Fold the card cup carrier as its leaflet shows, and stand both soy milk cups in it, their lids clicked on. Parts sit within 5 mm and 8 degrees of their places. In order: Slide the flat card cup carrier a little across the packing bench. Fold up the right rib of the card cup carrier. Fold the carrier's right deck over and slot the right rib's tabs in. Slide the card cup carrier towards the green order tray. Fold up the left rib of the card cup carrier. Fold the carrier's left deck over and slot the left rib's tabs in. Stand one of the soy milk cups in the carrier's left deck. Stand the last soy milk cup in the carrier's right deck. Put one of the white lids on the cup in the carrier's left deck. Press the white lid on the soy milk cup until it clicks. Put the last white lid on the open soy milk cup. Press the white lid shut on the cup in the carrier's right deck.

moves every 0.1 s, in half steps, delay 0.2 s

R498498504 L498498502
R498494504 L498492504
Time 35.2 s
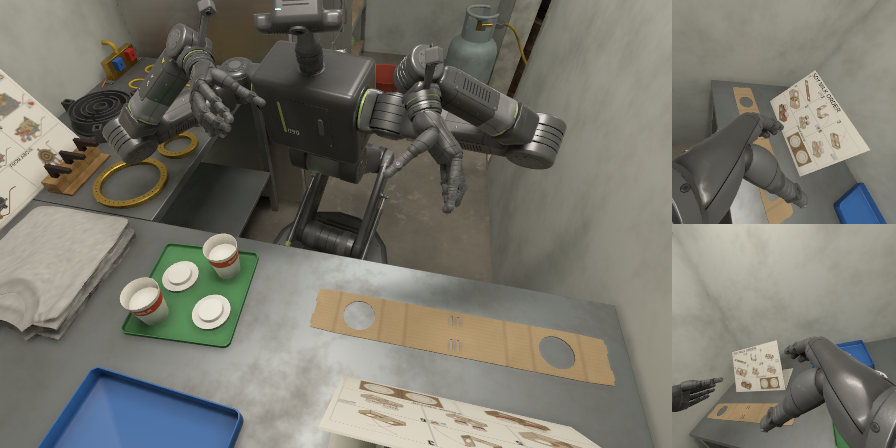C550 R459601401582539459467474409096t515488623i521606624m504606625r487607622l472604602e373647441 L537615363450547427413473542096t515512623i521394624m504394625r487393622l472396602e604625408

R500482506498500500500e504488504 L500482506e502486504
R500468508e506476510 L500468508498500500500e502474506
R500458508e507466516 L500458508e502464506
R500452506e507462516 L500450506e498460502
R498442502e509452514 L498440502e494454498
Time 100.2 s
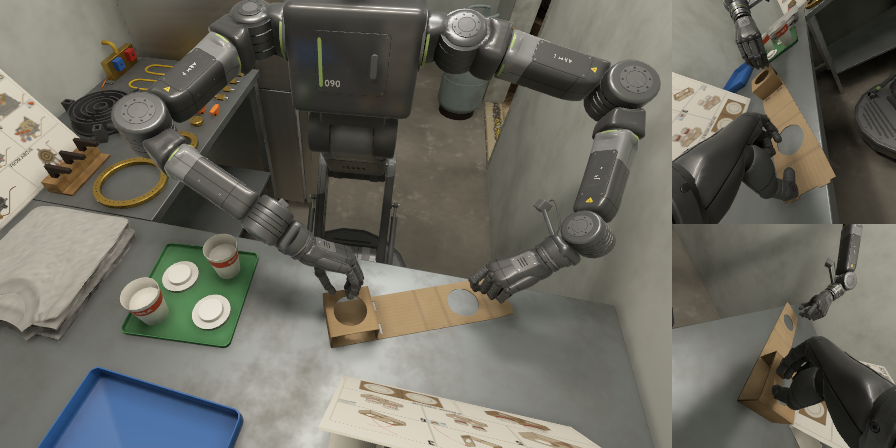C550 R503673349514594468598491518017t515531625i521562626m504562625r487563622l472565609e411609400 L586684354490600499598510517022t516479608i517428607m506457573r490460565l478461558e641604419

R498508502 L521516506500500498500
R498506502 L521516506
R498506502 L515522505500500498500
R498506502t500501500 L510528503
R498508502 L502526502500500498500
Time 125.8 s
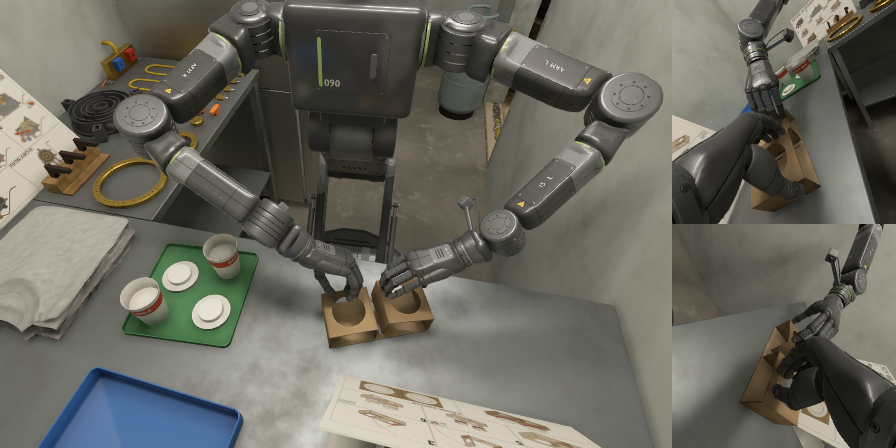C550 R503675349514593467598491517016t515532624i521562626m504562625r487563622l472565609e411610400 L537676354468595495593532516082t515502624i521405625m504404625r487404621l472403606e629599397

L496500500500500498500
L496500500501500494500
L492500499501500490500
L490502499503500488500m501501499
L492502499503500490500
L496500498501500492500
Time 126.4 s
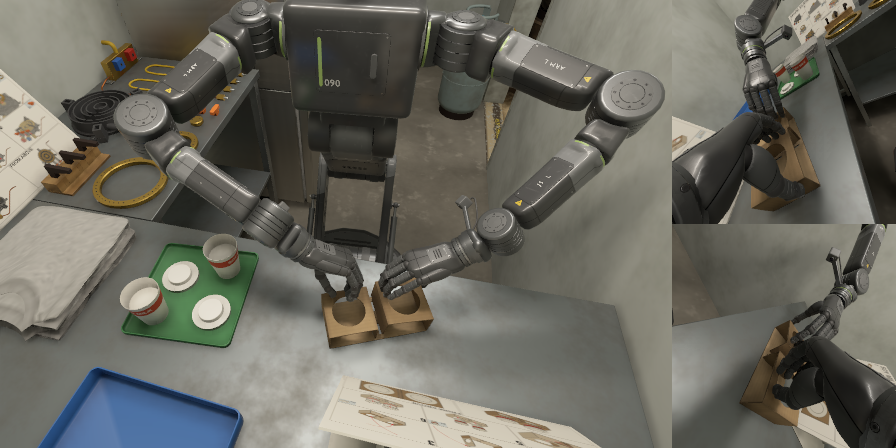C550 R503675349514593467598491517016t515532625i521562626m504562625r487563622l472565609e411610400 L537677354473596495595528516082t515501624i521405625m504405626r487404621l472403606e626595394

Rt503498500 L498500500
Lt500499500
Lm499500500
hold
hold
L496500500502500496500
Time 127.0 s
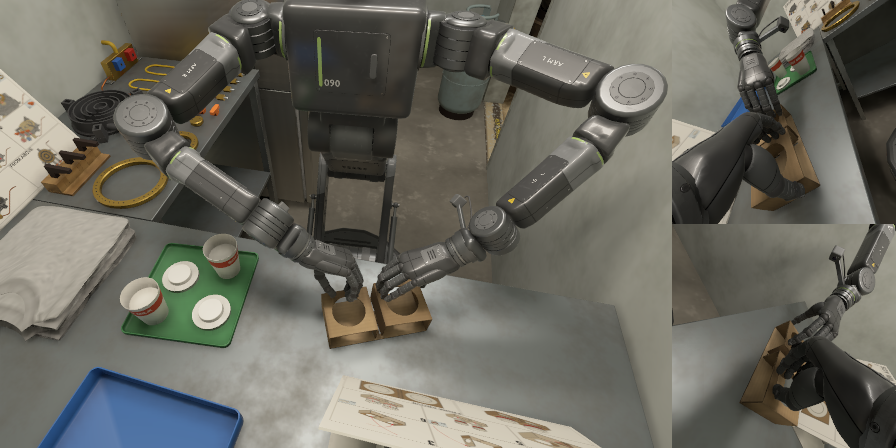C550 R503675349514593467598491517016t515532624i521562626m504562625r487563622l472565609e411610400 L536677354477597496596523516081t515501624i521405625m504405625r487404621l472403606e624592392

L496500500501500494500
L494504501501500490500
Rt503498501 L494508501501500490500t501499500m500500501
L496514500501500492500
L502524502
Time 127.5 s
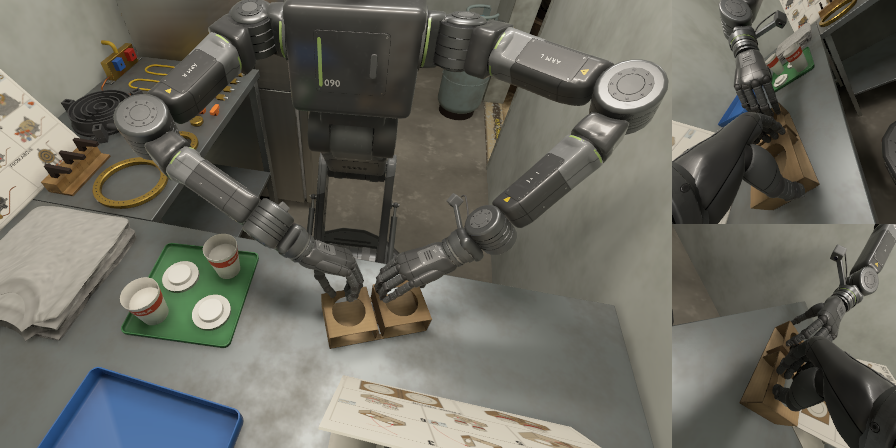C550 R503675349514593467598491517016t515532624i521562626m504562625r487563622l472565609e411610400 L535678354483598497597518516082t515501624i521405625m504404625r487404621l472403606e620588389

L506530501t500501500
L508530503m500506502
L506528503m500511502
Rt504498501 L506524503i500505501m500513502
L506518503i500506501m500515502
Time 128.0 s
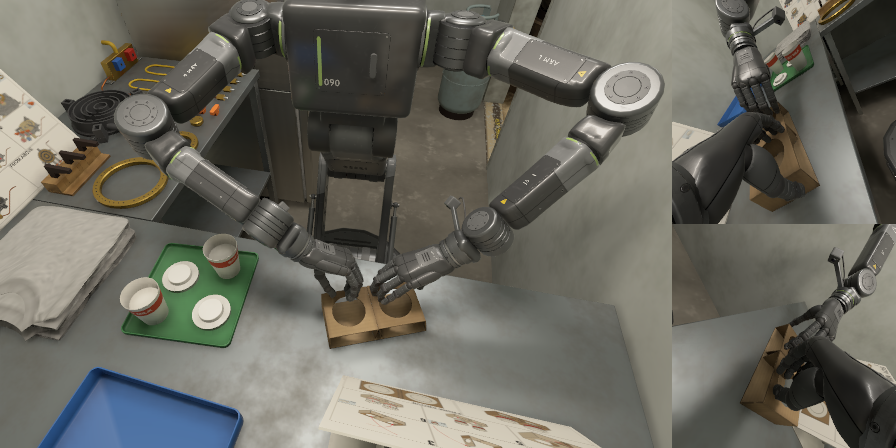C550 R503675349514593467598491517016t514531624i521562626m504562625r487563622l472565609e412610400 L535679354481598496597519516089t515502624i521401624m504395624r487404621l472403606e621591389

L504510504i500507502m499517503
L504498504i500507502m499518502
L506490503i500506501m500518502
L504488502m500515501
L500490500i500498499
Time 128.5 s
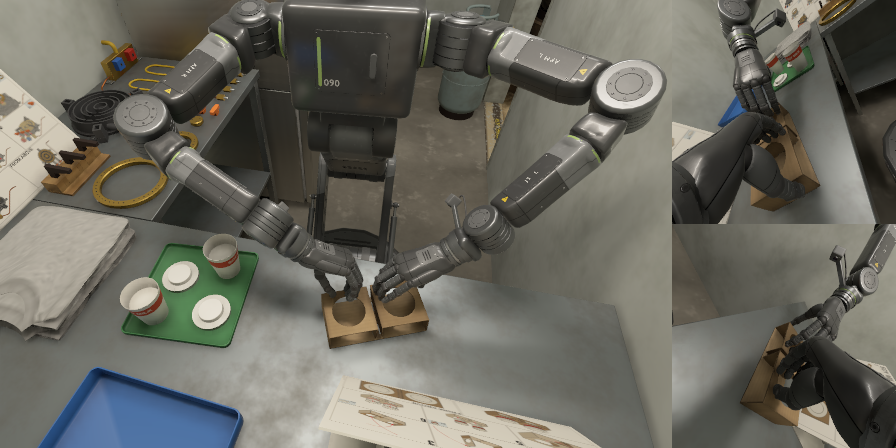C550 R503675349514593467598491517015t514532624i521562626m504562625r487563622l472565609e411610400 L536677354483598497597518517080t515503624i521408626m504407626r487404621l472403606e621588389

L498492500i500496499m500503499
Lm500498499
Lt499498501m500495500
Lt499498500m500493500
Lt500499500m500493500
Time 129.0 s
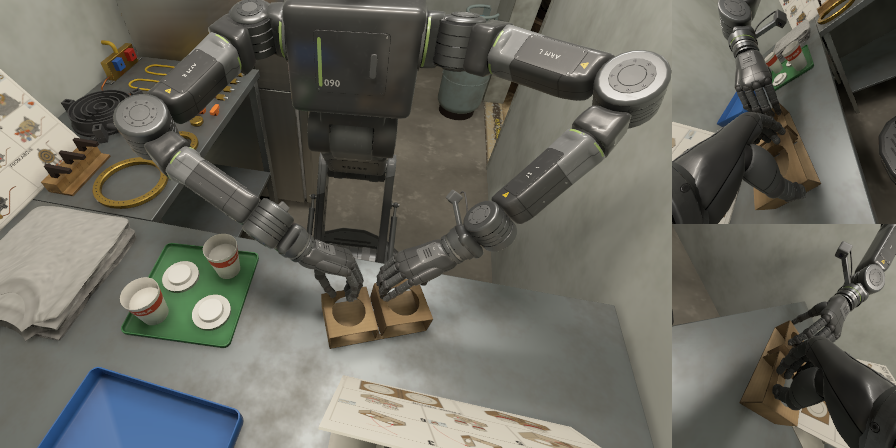C550 R503675349514593467598491517016t515532624i521562626m504562625r487563622l472565609e411610400 L536676354485599497597516517078t515502624i521405625m504414626r487404621l472403606e620585388

L500500500500500498500m500494500
L498502500502500496500m500495500
L496504500503500492500m501496499
L494508501501500490500
L496514500501500492500
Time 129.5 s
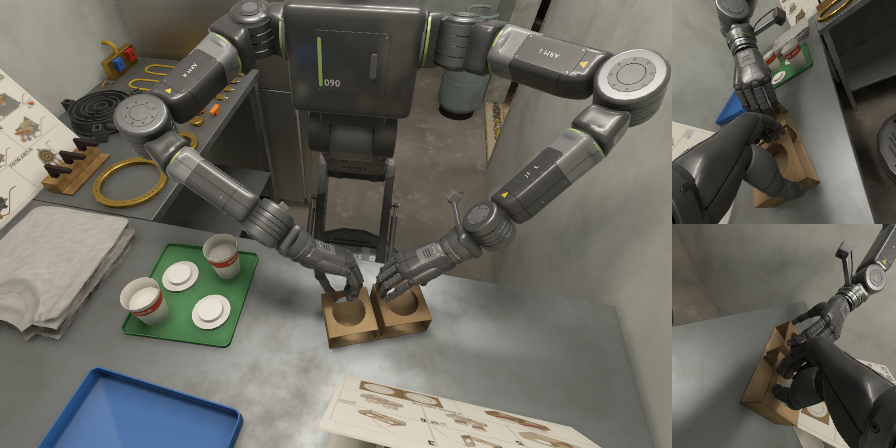C550 R503675349514593467598491517016t515532624i521562626m504562625r487563622l472565609e411610400 L536676354488599498598512517082t515502624i521405625m504405625r487404621l472403606e617583387

L500520502m500498501
L504528504502500496500
Rt504497501 L506534503i500501501m499501502
L508534503i500503501m499503503
L508532503i500506502m499506504
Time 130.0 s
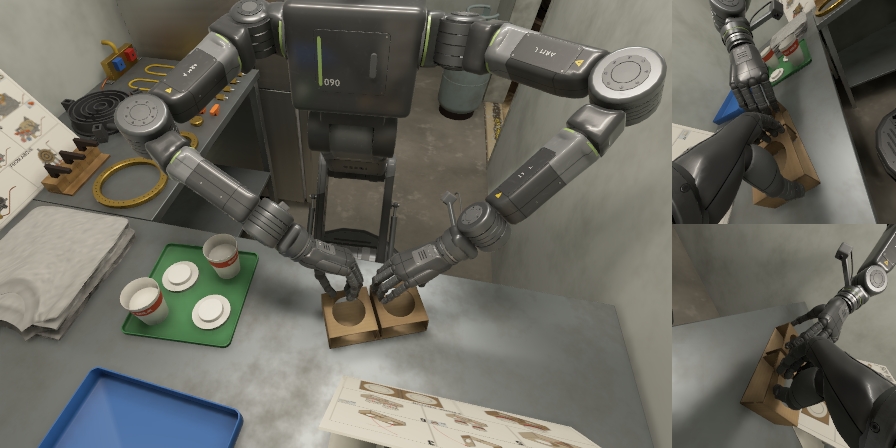C550 R503675349514593467598491517016t514531624i521562626m504562625r487563622l472565609e412610400 L535678354489599497598512517087t515502624i521400624m505399623r487404621l472403606e616583386

L506526503i500508502m499510504
L506518503i500510502m499513504
L506508503i500510501m499515504
L504496504i500509501m499517503
L504490502m499515502
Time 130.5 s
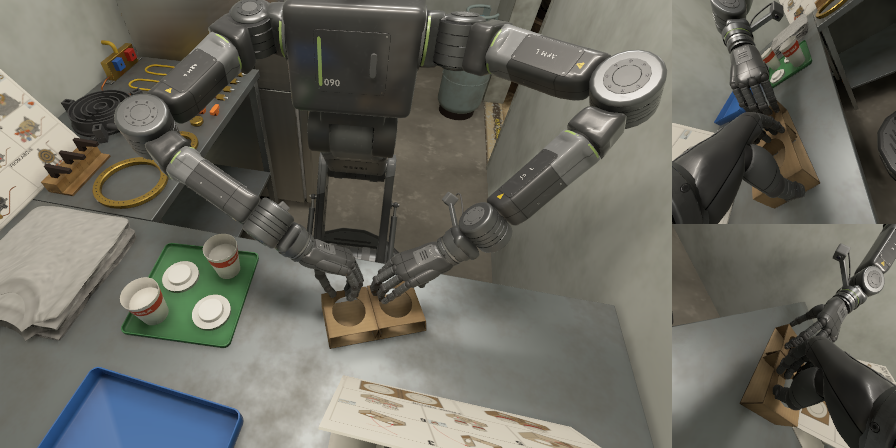C550 R503675349514593467598491517016t514531625i521562626m504562625r487563622l472565609e412610400 L536677354488599497598513517085t515501624i521405626m504398625r487404621l472403606e617583386

L502488502i500499500m499511501
L500488500i500496499m500505500
Li500495499m500501499
Lm500498499
Lm500496499
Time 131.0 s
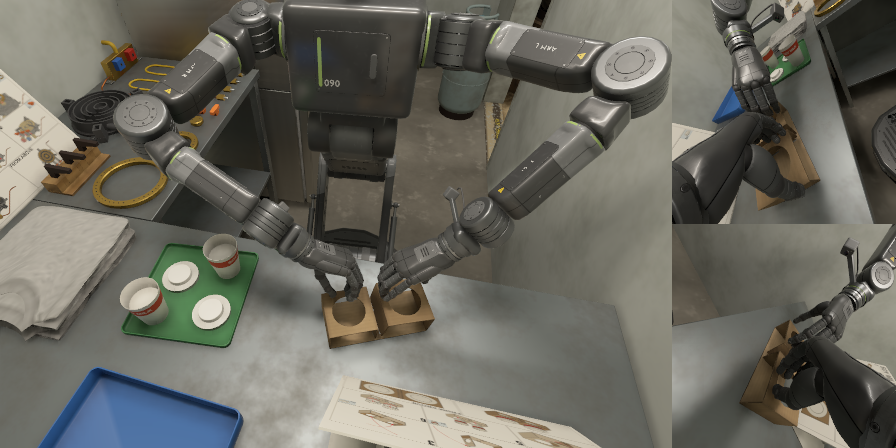C550 R503675349514593467598491517016t515532624i521562626m504562625r487563622l472565609e411610400 L536675354492600499598509517077t515502624i521406625m503413627r487404621l472403606e615578386

Lm500494499
L498500500m501494499
L496500500502500496500m501495499
L496502500501500492500m501496500
Rt503498500 L494506501501500490500m500497500e475482486
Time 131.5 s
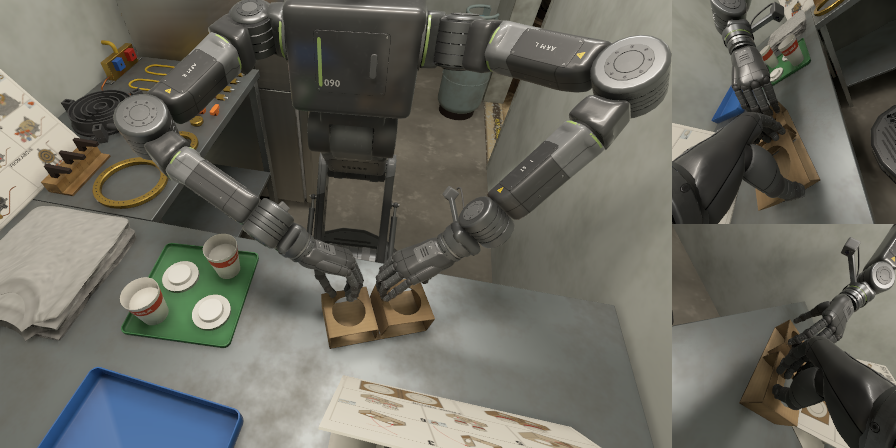C550 R503675349514593467598491517016t515531625i521562626m504562625r487563622l472565609e411610400 L536675354493600499598507517081t515502624i521405625m504406625r487404621l472403606e614577385

L494510501501500490500
L498516500
L502524502502500496500
L506532503
L508538503m499498502
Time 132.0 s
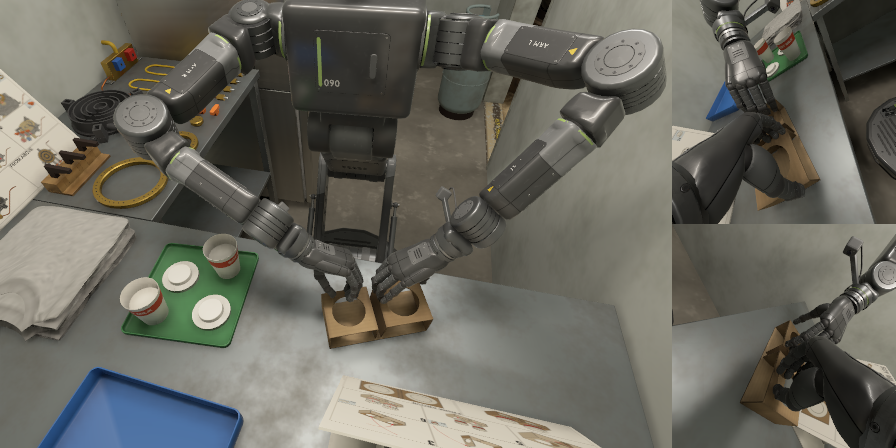C550 R503675349514593467598491517016t514532624i521562626m504562625r487563622l472565609e412610400 L535676354498600499599503517082t515502624i521404625m505405624r487404621l472403606e610575383

L506540503i500502501
Lm499501503
Rt505499501 L506536503i500504501m498502504
L506528503i500506501m498504504
L506518503i500507501e475482486
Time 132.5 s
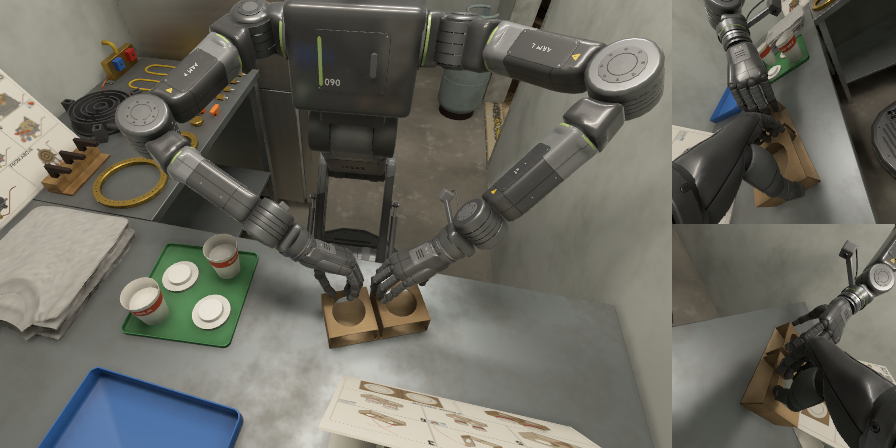C550 R503675350514593467598491518016t514531624i521562626m504562625r487563622l472565609e412610400 L535677354494600497598507517086t515502624i521400625m505401623r487404621l472403606e612579384

Rt506499501 L506506503i500507501m498505504
L504496502i500505501m498505504
L502490500i500499500m498505503
L500488500i500497500
L498490502m500502500
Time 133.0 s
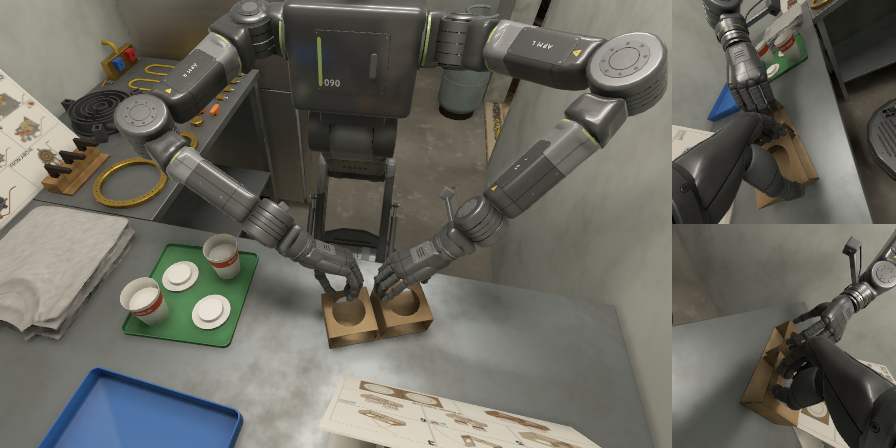C550 R503675349514593467598491517015t515532624i521562626m504562625r487563622l472565609e411610400 L536675354498600500599502517080t515502624i521408626m503405628r487404621l472403606e611575384

Rt504498501 Lm500500499
Lm501499498
L500498500
Lm501498499
Lm501498499
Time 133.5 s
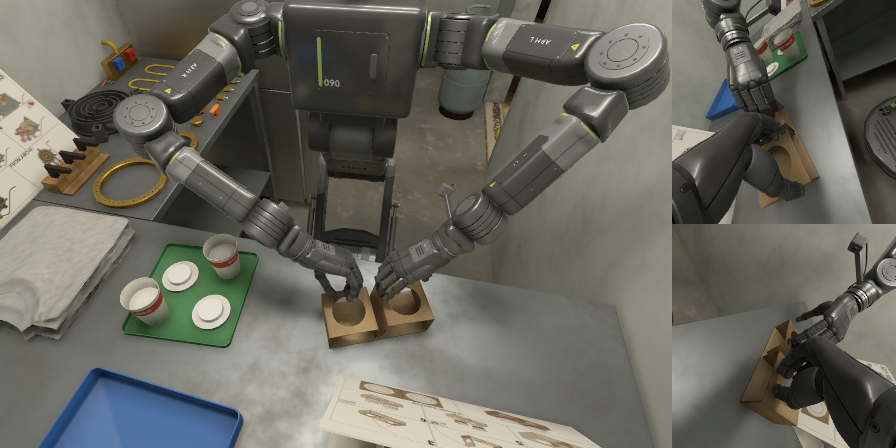C550 R503675349514593467598491517015t515532625i521562626m504562625r487563622l472565609e411610400 L536674354500600500599500517081t515502624i521405626m503407626r487404621l472403606e610573383

Rt503497501
L496500500500500496500e498500498
L494502501501500494500e487498493
Rt503497500 L492506501501500492500e479496488
L492510499501500490500m500499500e477498486
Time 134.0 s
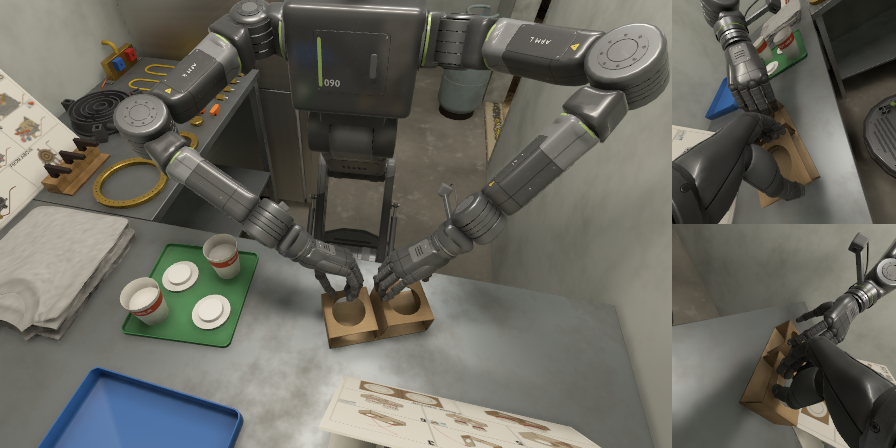C550 R503675349514593467598491517016t515532625i521562626m504562625r487563622l472565609e411610400 L536674354502600501599498517082t515502624i521405626m504405625r487404621l472403606e608573383

L496516500e485506489
L502524502m500498500
L508532503
L508538503m499497501
Rt504498501 L508538503
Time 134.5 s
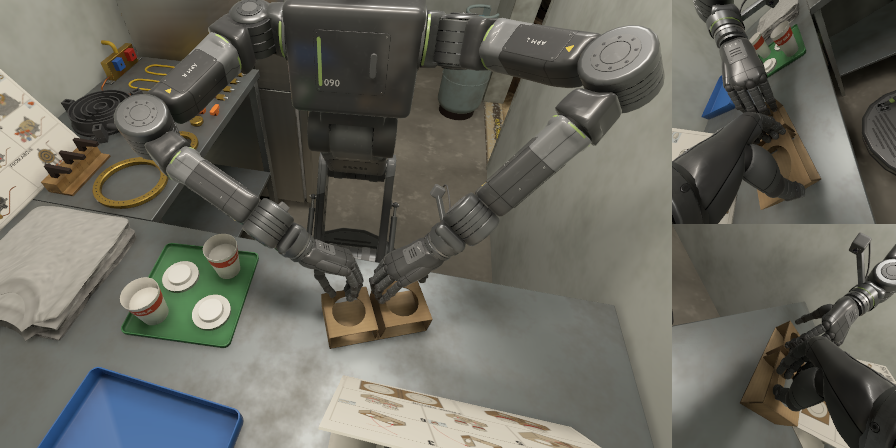C550 R503675349514593467598491517016t514531624i521562626m504562625r487563622l472565609e412610400 L535675354503600500599497517082t515502624i521404625m505405624r487404621l472403606e608574382

L508538503i499502500
Rt505499501 L508534503i499504500
L508528503m499502503
L508518503i499506501
L508506503i499506501m498502503
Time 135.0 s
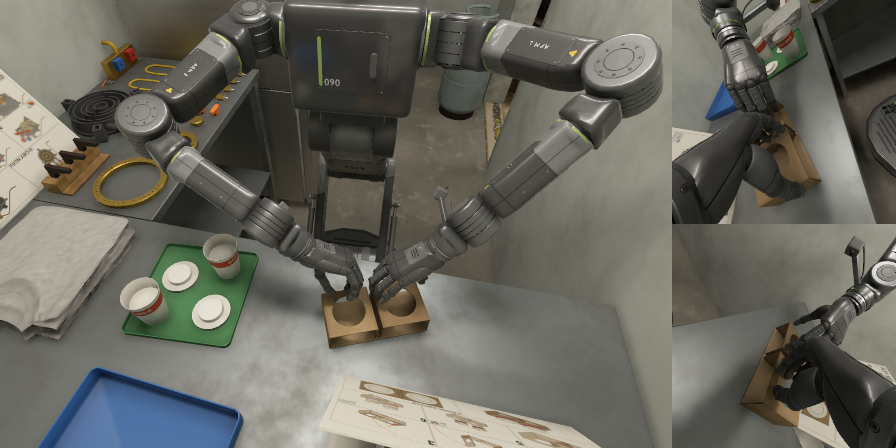C550 R503675350514593467598491517016t514531624i521562626m504562625r487563622l472565609e412610400 L535676354501600499599500517085t515502624i521401624m505402623r487404621l472403606e609576383

L506496503i499505501
Rt505498501 L502488502i500500501m499500502
L500484500i501498500m499500501
L500486500m500500501e500494502
Le502498502
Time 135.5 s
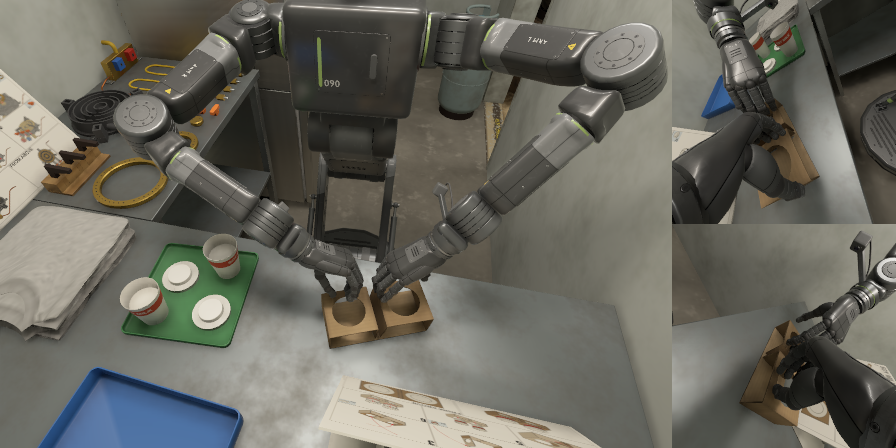C550 R503675349514593467598491517015t515532624i521562626m504562625r487563622l472565609e411610400 L536673354505600501598495517081t515502624i521406626m503405627r487404621l472403606e607571382

Li500499500m501499500
Lm501500499
hold
Lm500500499
Rt503497501
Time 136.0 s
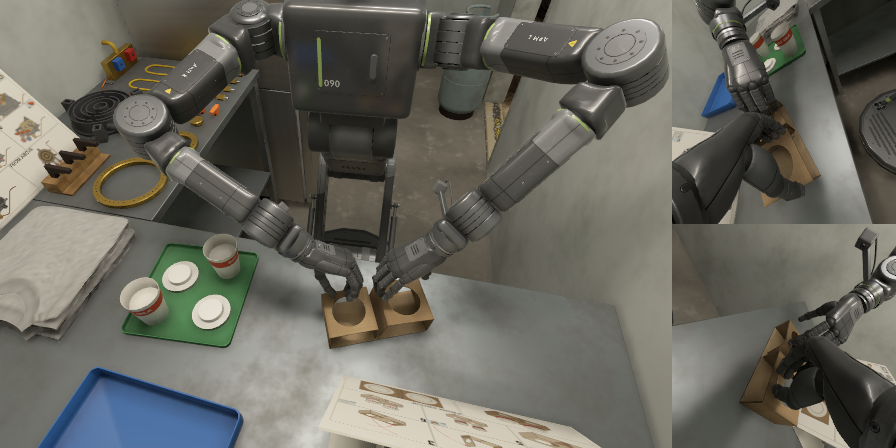C550 R503675349514593467598491517015t515532624i521562626m504562625r487563622l472565609e411610400 L536673354506600501598494517082t515502624i521404626m504405626r487404621l472403606e607571383

Lm500500499
L500500502
Lm501500499
hold
Rt503497500
Lm500500501
L498500502502500498500
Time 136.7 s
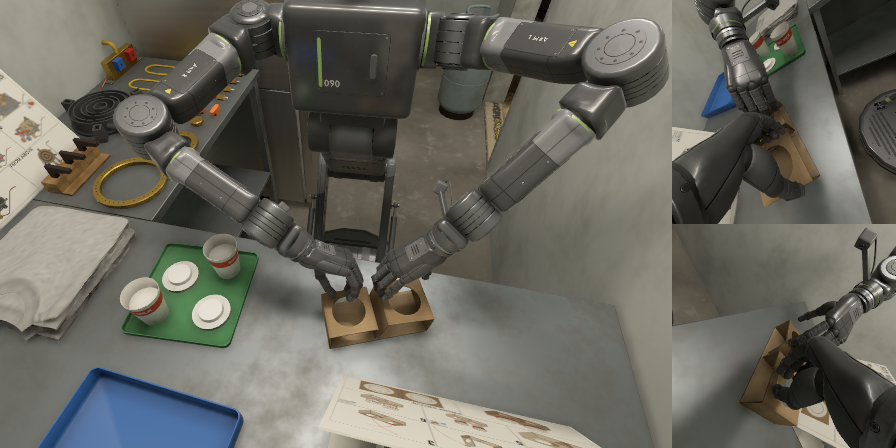C550 R503675349514593467598491517015t515532624i521562626m504562625r487563622l472565609e411610400 L536673354506600501598494517082t515502624i521404626m505405625r487404621l472403606e607571383

Rt503497501 L496500502501500494500
L494504501503500490500e475490488
L490506499503500486500e473492487
L492510499501500488500e475500486
L498516500m499499500
L504526502
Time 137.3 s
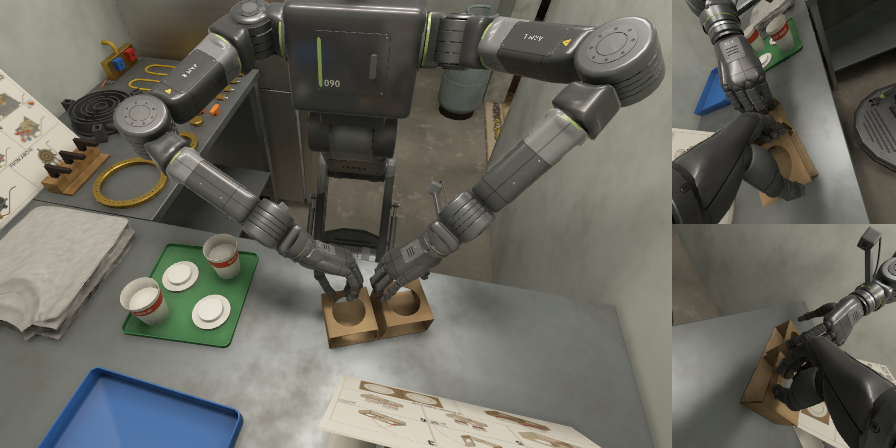C550 R503675349514593467598491517016t515532624i521562626m504562625r487563622l472565609e411610400 L535674354514599503598486517081t515502624i521404626m505406625r487404621l472403606e602569380

L506534503502500496500m499494501
L508536501m499491502
Rt504498501 L506532501i500497499m499487502
L500520500i500499500m498480503
Rt504499501 L498506498m499488500
